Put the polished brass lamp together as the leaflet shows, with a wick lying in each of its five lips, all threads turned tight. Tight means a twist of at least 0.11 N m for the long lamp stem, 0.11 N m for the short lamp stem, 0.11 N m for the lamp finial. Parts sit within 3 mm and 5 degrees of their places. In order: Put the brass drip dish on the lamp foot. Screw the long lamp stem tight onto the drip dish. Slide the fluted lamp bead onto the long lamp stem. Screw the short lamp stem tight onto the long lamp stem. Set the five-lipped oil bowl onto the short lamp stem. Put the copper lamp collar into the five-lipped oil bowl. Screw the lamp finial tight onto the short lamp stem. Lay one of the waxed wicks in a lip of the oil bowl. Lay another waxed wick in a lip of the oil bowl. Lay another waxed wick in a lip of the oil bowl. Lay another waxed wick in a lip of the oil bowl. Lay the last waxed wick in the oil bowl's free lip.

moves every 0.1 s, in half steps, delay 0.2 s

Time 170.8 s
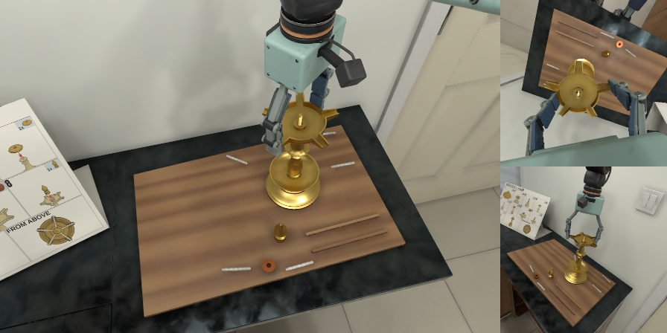C557 R514609341500600500436500423108e546518262

hold
R500498500
hold
hold
hold
R500500500500500500516
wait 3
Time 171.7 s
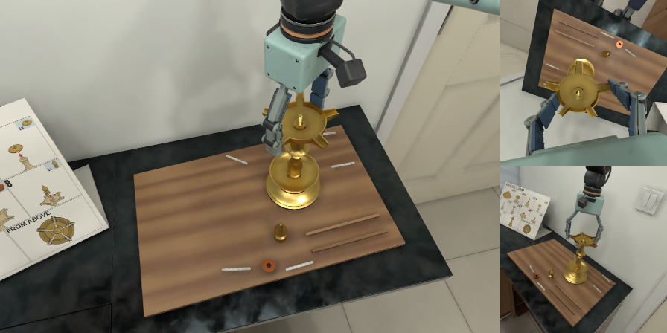C557 R514609341500600500436500423112e546518262

hold
hold
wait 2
R500484500
R499466496500498500500
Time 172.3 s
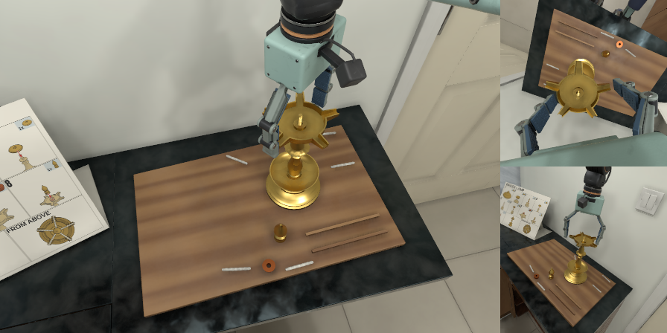C557 R514609341500600500436500423124e546518262

R494442481500492500500
R489430460500484500460
R479448427500474500460
R470484398500466500460
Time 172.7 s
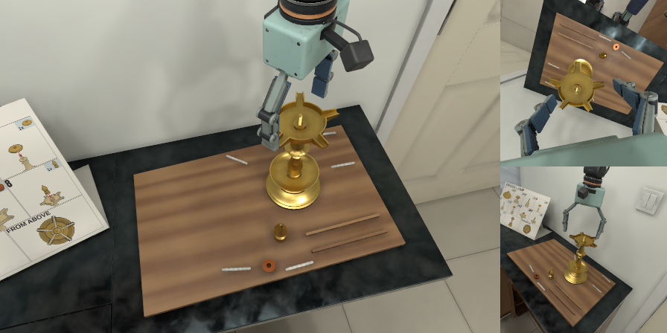C557 R513598337500600500441500419124e545514256

R466516383500462500500
R466540381498462500500
R471568396498462500460
R476590414498462500460
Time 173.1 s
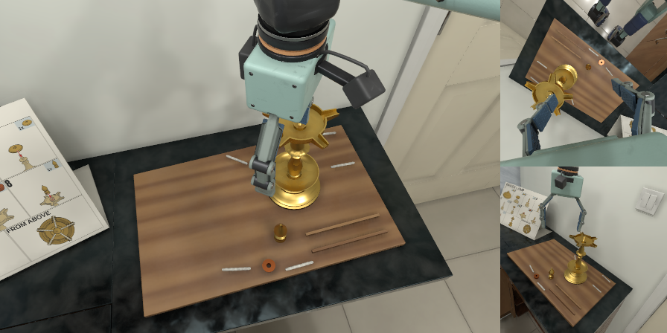C557 R506600313500600501465501406109e539506235

R483610439498462500460
R489622462498462500461
R494626481498462500500e528524582
R499624494500464500500
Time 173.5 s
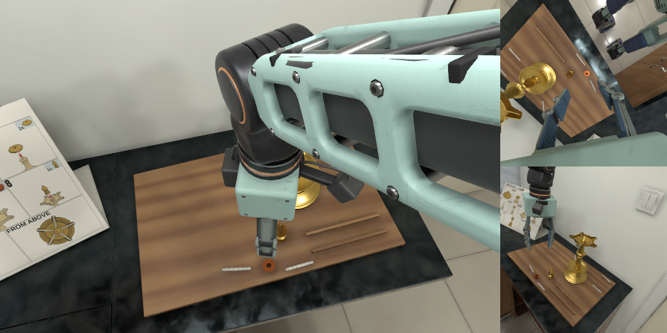C557 R501627298501600500498500400045e538506235

R498610500500466502500
R498590500500468500500
R500560500502476500500
R500538500502484500500
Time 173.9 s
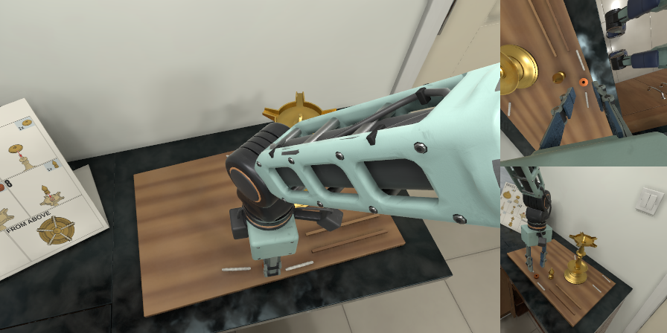C557 R501648298500600499521499402042e543514255

R502516502
hold
hold
R500500498500500500500
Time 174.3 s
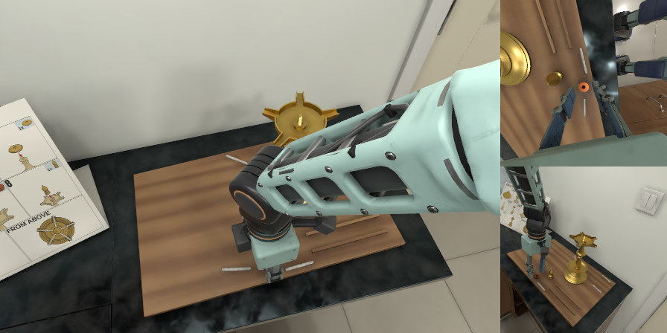C557 R501653298500600500528500404042e542516259

hold
R500500500
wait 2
R500510500
R502522500
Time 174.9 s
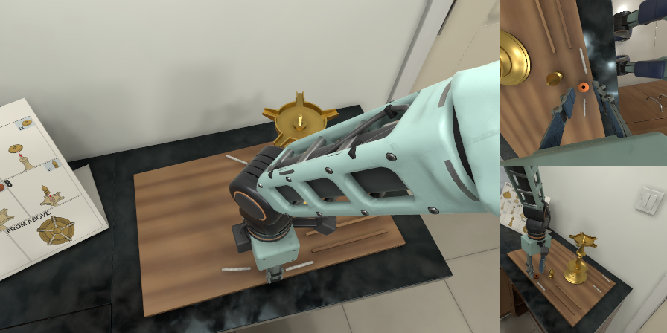C557 R501653298500600500528500404042e543516259

R500524500
R500518500
R500510500
hold
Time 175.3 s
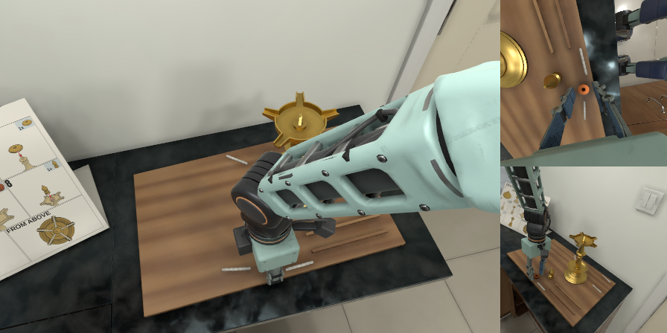C557 R501657298500600500528500404042e542518262

hold
R500500500500500500468
hold
hold
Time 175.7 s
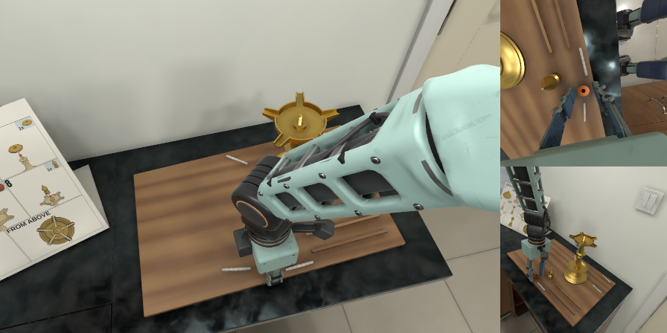C557 R501658298500600500528500404041e541518262

hold
hold
hold
hold
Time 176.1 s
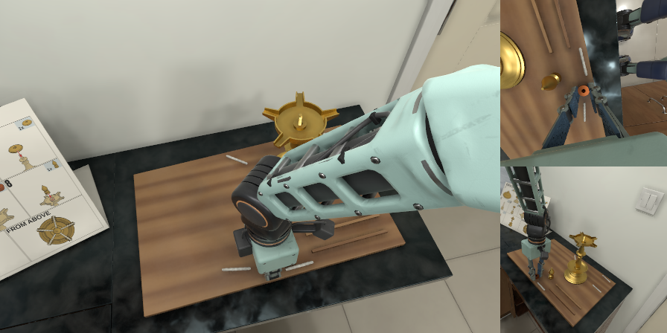C557 R501658298500600500528500404023e541518262

hold
R500482500
R500460500
R500426500
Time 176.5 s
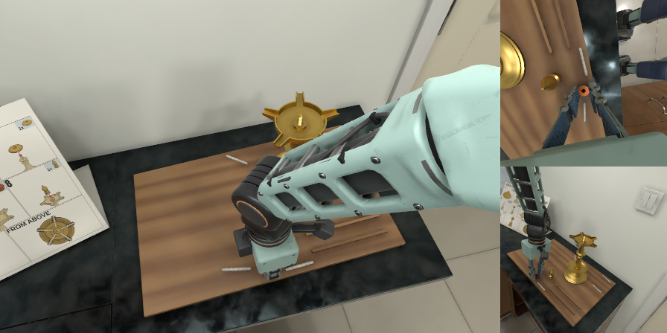C557 R501657298500600500528500404023e542517261

R500398500
R500380500
R500374500
R501372506
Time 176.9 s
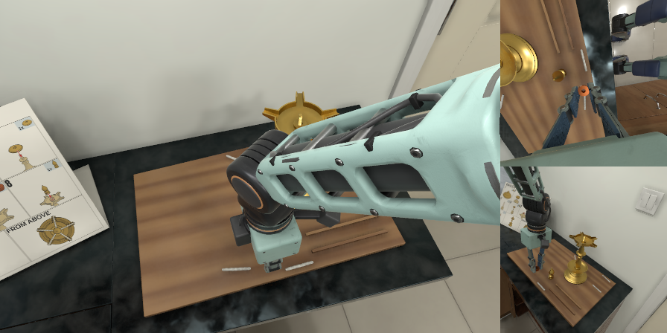C557 R501639298500600501528501404023e543509244

R504374517
R511384538
R519398561
R528422586e539514559
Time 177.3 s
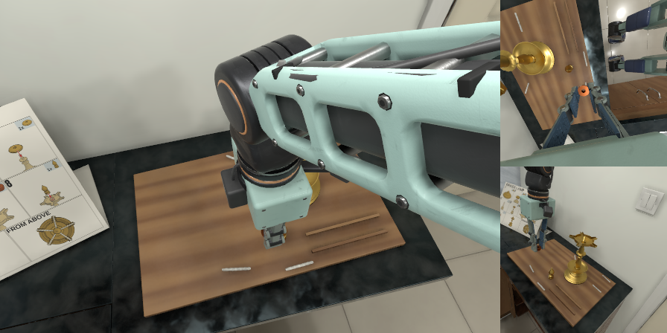C557 R502611301500600501528501404023e538504229

R533448607
R537474622500500500500
R537488624
R535498609
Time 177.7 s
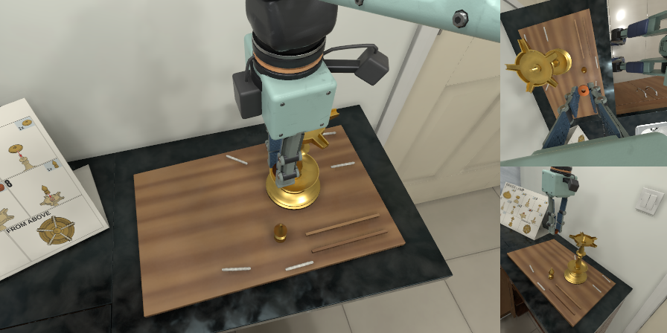C557 R508596320500600499528499404023e547510247

R529504588
R517512555
R507518525
R503514508
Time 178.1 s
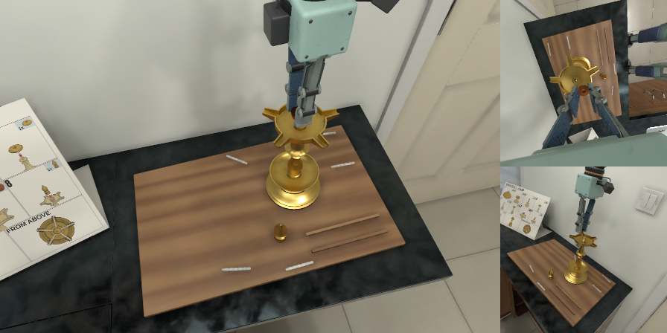C557 R515596342500600499528499404023e550519263

hold
hold
hold
hold
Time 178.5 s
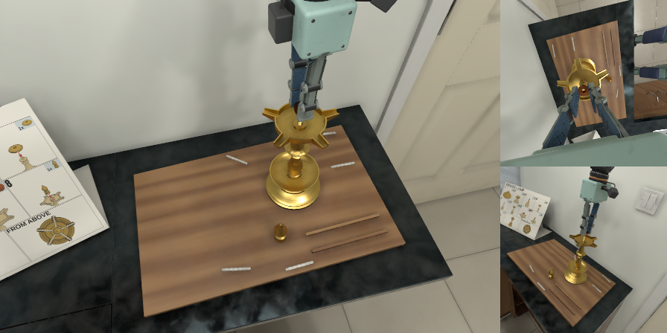C557 R516598343500600500528500404023e551520263

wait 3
R500502500
R500506500
R502510500
R502510500
R500510500
R500512500
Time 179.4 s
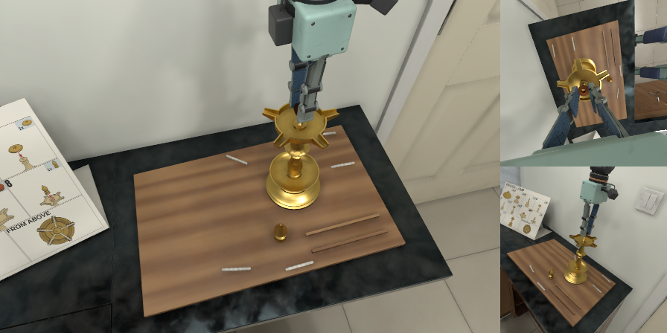C557 R516600344500600500528500404023e551520263

R500512500
R500510500
R500510500
R500510500
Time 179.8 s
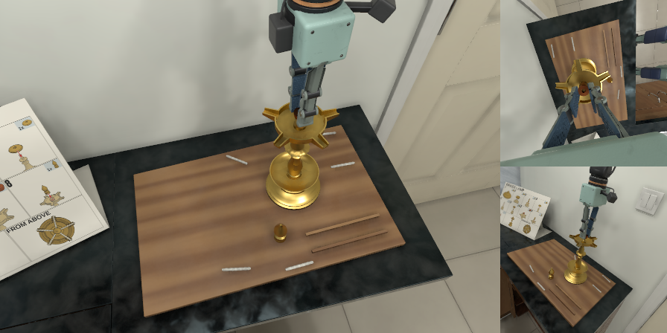C557 R516602344500600500528500404023e551520264

R500510500
R500510500
R500512500
R500508500
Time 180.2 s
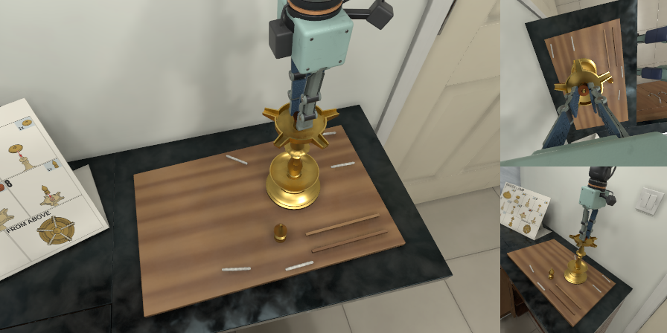C557 R516604344500600500528500404023e551521264

R500504500
hold
hold
R500502500500500500513
hold
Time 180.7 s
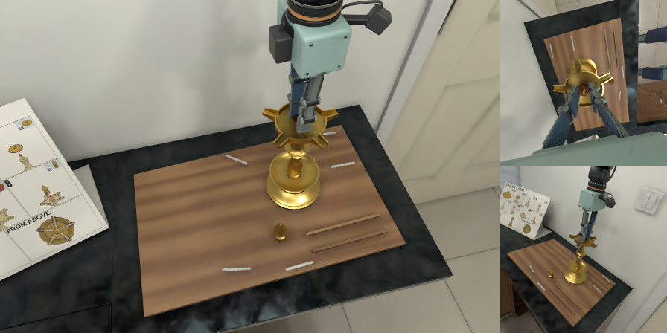C557 R516605344500600500528500404023e551521264

hold
hold
hold
hold
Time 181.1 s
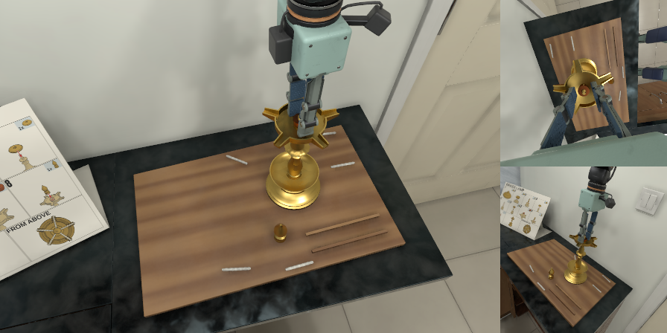C557 R516606344500600500528500404036e551521264

R500482500
R499464496
R495452479
R489450456500500500509
R479460423
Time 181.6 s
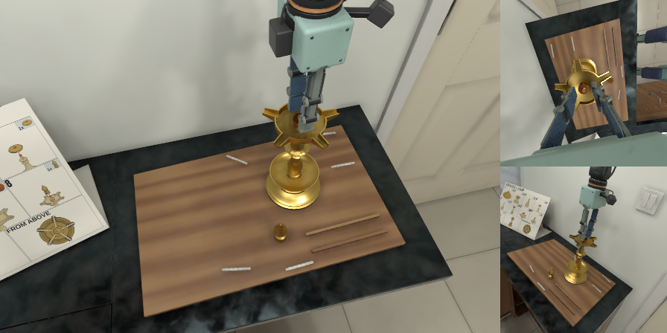C557 R516600343500600500528500404036e550519262

R472476400e485454411
R472508400e482462415
R476544414
R483584441
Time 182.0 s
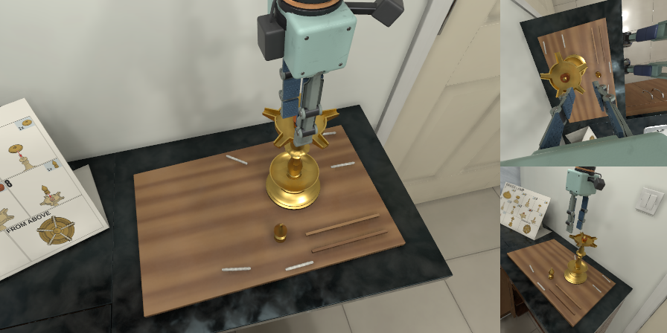C557 R511593325500600501528501404045e547509244

R490612467
R496626485
R499628494
R500610500
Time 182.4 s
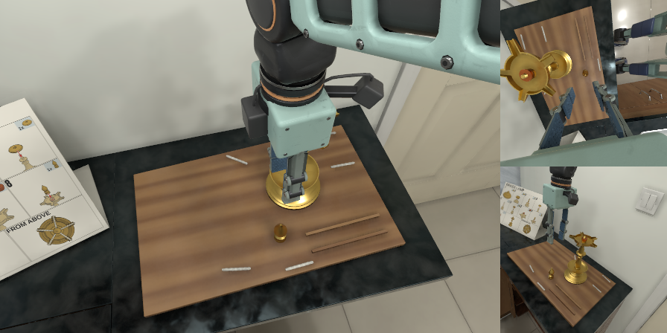C557 R508614314500600500528500404045e546509245

R500590502
R500564500
R500536500
R500514500
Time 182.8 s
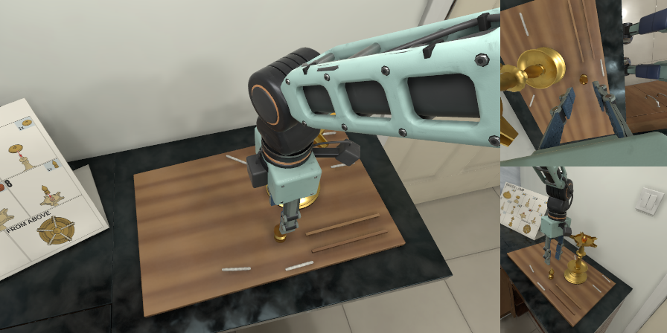C557 R507637313500600499528499404045e548515256

hold
R502500500
hold
R500500500
